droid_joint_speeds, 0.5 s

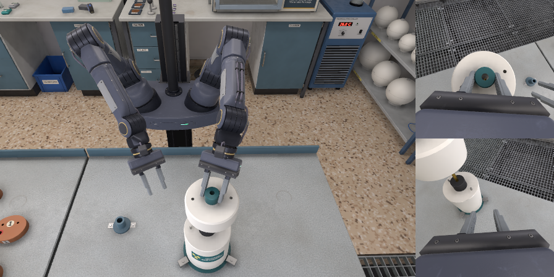R joints -15 41 4 95 129 -13 29, 617 -17 266, 60 32 -74, 47 -88 0, 40. L joints -12 40 -13 65 6 40 151, 709 162 364, 58 -25 -77, -41 -91 -1, 44. Torso joints 585. Base. Camera 1136 127 1043, -69 3 -72, 3 100 1

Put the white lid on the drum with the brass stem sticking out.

[0.00, 0.00, 0.00, 0.00, 0.00, 0.00, 0.00, 0.64, 0.03, 0.05, 0.09, -0.03, -0.09, -0.02, 0.07, 0.70, -0.001, 0.000, 0.000, 0.000]
